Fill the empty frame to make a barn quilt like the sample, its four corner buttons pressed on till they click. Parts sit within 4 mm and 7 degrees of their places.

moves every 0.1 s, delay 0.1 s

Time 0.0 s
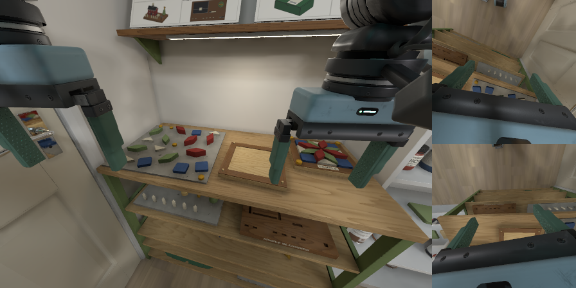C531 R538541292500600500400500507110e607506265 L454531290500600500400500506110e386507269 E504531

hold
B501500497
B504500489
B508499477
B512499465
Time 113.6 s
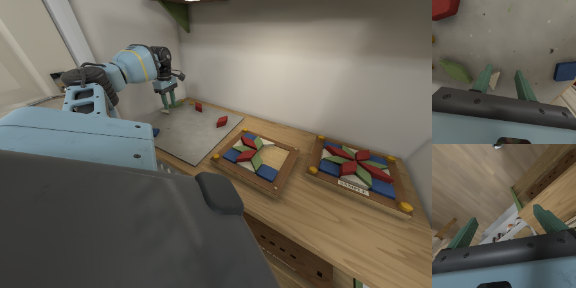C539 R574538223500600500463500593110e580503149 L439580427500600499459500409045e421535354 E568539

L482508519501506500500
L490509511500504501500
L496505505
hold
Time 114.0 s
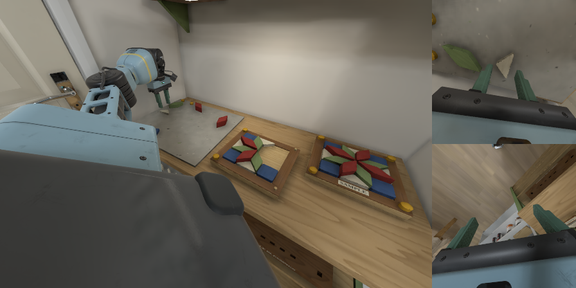C539 R574538223500600500463500593110e580503149 L432584434500600499453499412045e428538358 E568539

L501500500501500500500
L501500500
hold
L500502501
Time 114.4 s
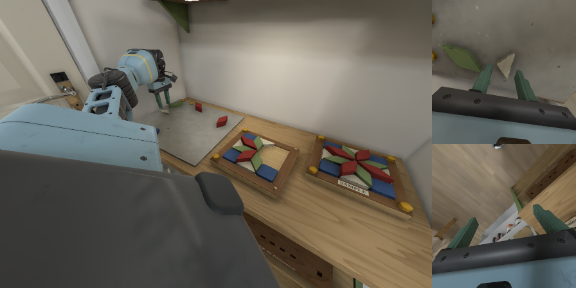C539 R574538223500600500463500593110e580503149 L432584434500600500453500412045e427537357 E568539

L501510500
L501518499
L501518499
L501514499
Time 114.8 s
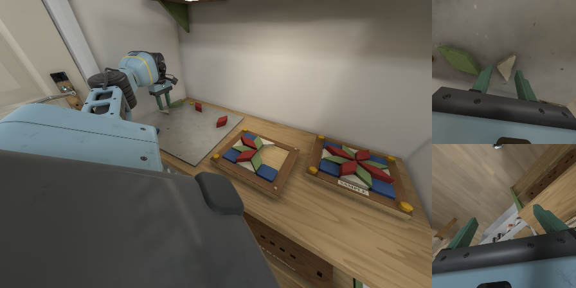C539 R574538223500600500463500593110e580503149 L433589434500600500453500412045e426538357 E568539

L500509500
L500504500
L500502500
hold
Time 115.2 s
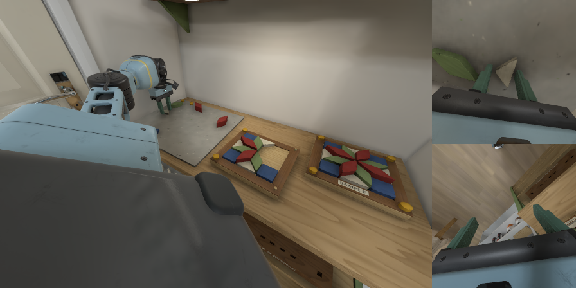C539 R574538223500600500463500593110e580503149 L433592434500600500453500412045e426538357 E568539

hold
L500500500500500500460
L500499500500500500460
L500499500500500500460
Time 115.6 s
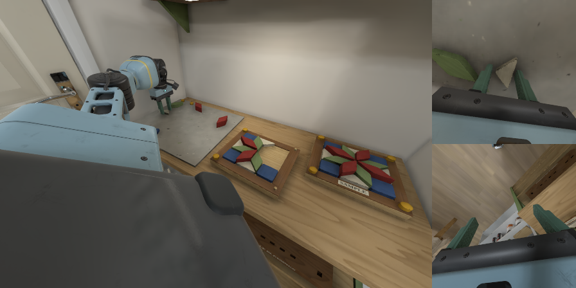C539 R574538223500600500463500593110e580503149 L433592434500600500453500412036e426538357 E568539

L500500500500500500490
L500501500500500500490
L500500500500500500490
hold
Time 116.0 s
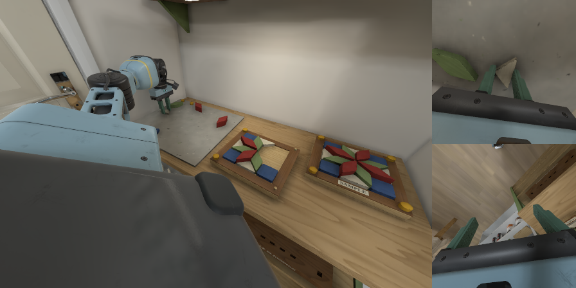C539 R574538223500600500463500593110e580503149 L433592434500600500452500412033e426538357 E568539

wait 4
L500488500
L502475498
L513470489500495500500
L525472479500489500500e480491489
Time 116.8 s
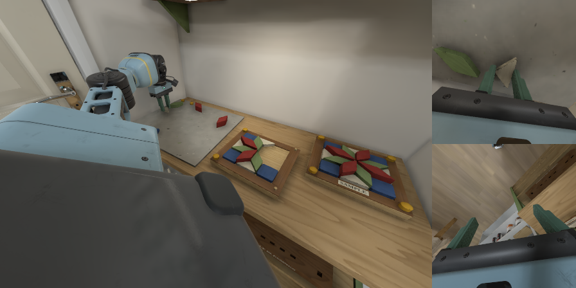C539 R574538223500600500463500593110e580503149 L434585433500600500453500412033e424535356 E568539

L535482471500486500500e478493488
L541494466499486499500e480494487
L544501463499486499500e484494489
L545501463499486499500e490497493
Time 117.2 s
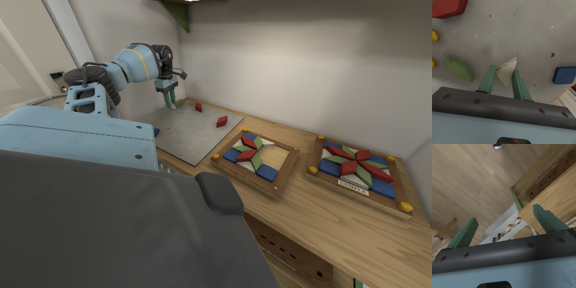C539 R574538223500600500463500593110e580503149 L449579421500600501472500404033e415532350 E568539

L544501463499486499500e495499497
L544501463499486499500
L544501464499486500500
L545501464499486500500
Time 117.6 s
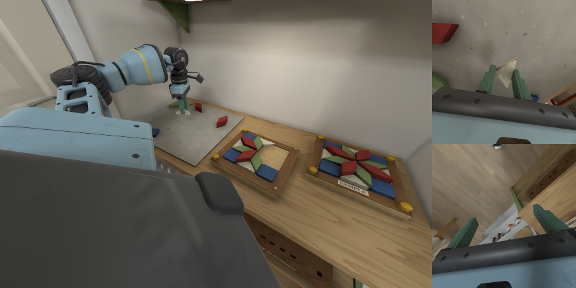C539 R574538223500600500463500593110e580503149 L468579405500600501492501400033e415532349 E568539

L544500464499486499500
L543500464499486499500e514508510
L543500464499486500500
L544500464499486500500
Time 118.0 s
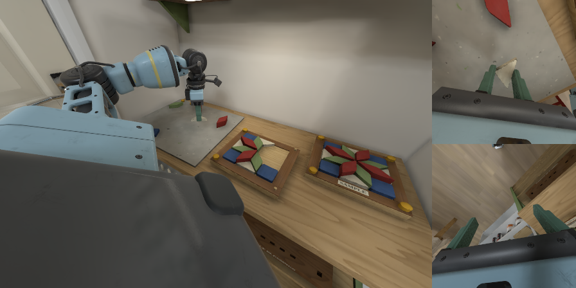C539 R574538223500600500463500593110e580503149 L487579390500600500513500401033e420535354 E568539

L543501464499486500500
L543501464500486499500
L543500465500486499500
L543500465500486500500
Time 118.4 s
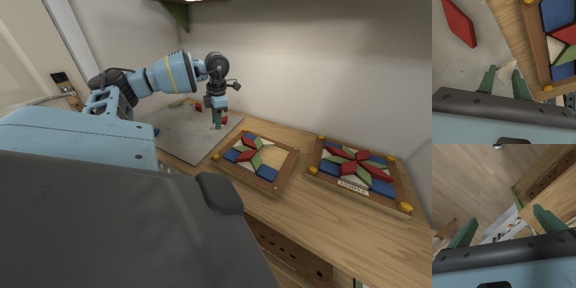C539 R574538223500600500463500593110e580503149 L505580374500600500533500406033e433540360 E568539

L543500465499486500500
L544500465499485500500
L543500465500485500500e549515508
L543500464500486500500e551512504
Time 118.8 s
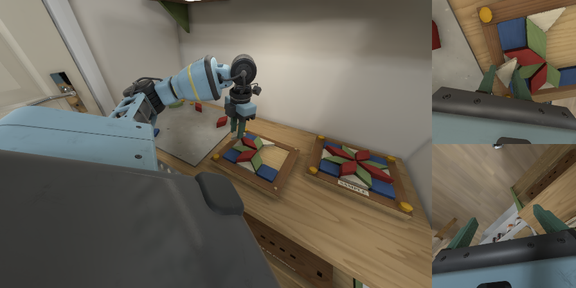C539 R574538223500600500463500593110e580503149 L524579359500600500552500415033e453548364 E568539

L543500465500486499500e553511500
L543501465499486499500e548504498
L537502470499486500500e542494496
L530501476500486500500e532489496
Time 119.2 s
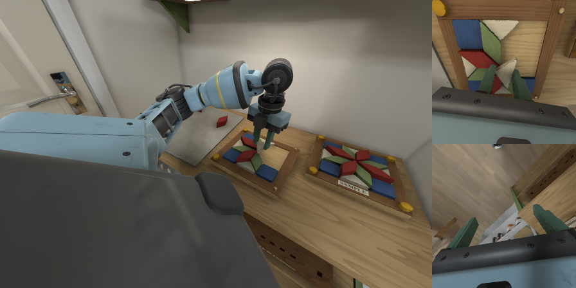C539 R574538223500600500463500593110e580503149 L543579344500600500569500427033e474549364 E568539

L521503482500488499500e520490497
L513504489500491499500
L506502495
L502501499499499500500
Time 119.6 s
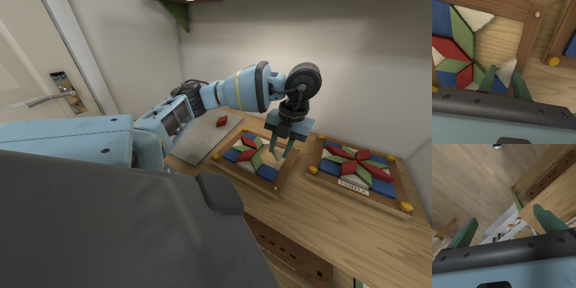C539 R574538223500600500463500593110e580503149 L551580337500600500579500439033e480546363 E568539

hold
hold
L500513500
L500525500500499500500
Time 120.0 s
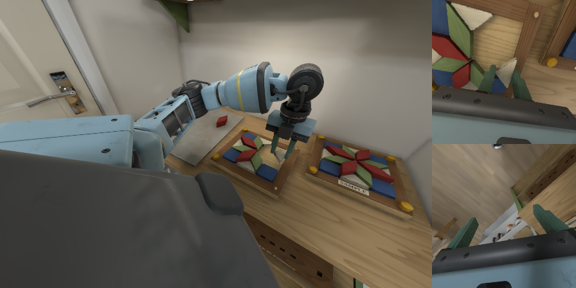C539 R574538223500600500463500593110e580503149 L551580337500600500579499439033e481547363 E568539

L499522501
L500511501
L501505500
L501504499
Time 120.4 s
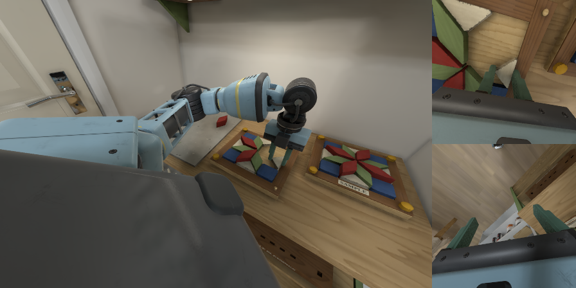C539 R574538223500600500463500593110e580503149 L551589337500600500580500440033e479550363 E568539

L501502499
hold
L500502499500500500500
hold
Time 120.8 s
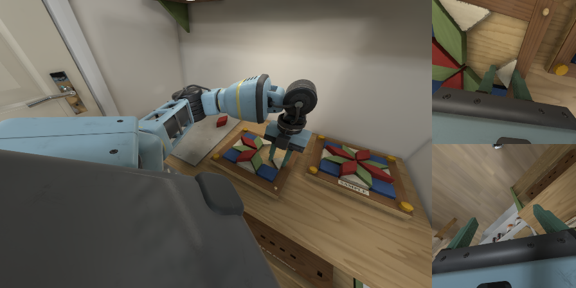C539 R574538223500600500463500593110e580503149 L551589337500600500580500440033e480550363 E568539

L500500500
hold
hold
hold
L500500500500500500510
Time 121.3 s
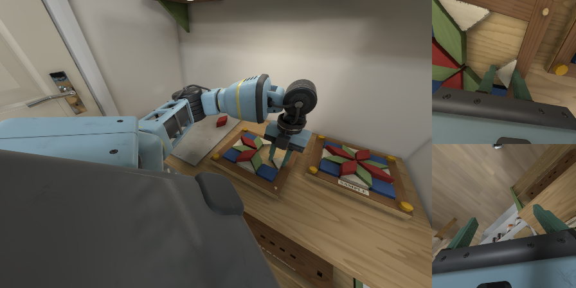C539 R574538223500600500463500593110e580503149 L551589337500600500580500440033e479550363 E568539

hold
hold
hold
L500499500
L500491500
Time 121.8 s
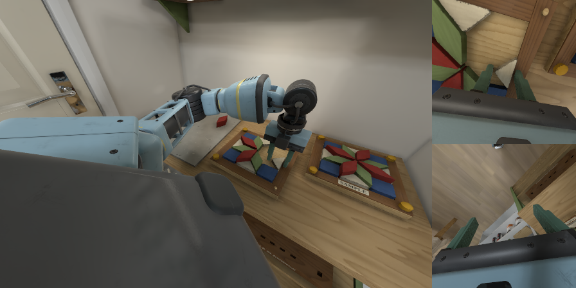C539 R574538223500600500463500593110e580503149 L551589337500600500580500440043e479550363 E568539

L499480500500500500522
L485477505500504500500
L466482513500509500500
L453490519500511500500
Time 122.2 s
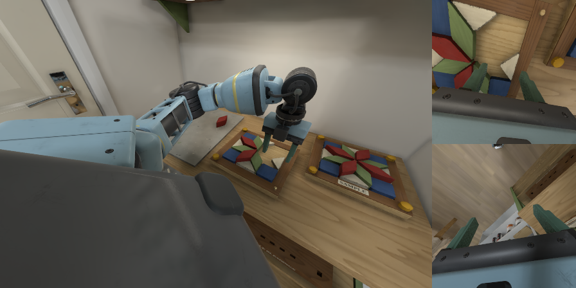C539 R574538223500600500463500593110e580503149 L544581340500600500576500435065e473547364 E568539

L448497520500511500500
L448500520500511501500
L448500520500511501500
L448500520500511500500
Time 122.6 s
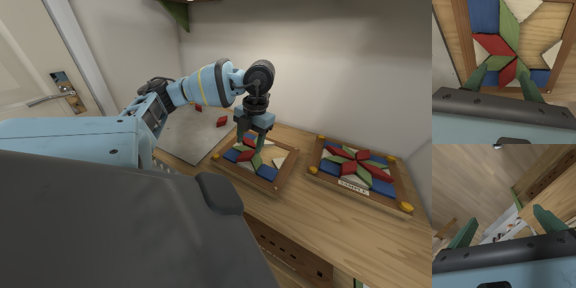C539 R574538223500600500463500593110e580503149 L522580348500600500564500423065e448544364 E568539

L447500521501511500500
L447500521501511501500
L448500521500511501500e446490476
L448500520500511500500e450493472
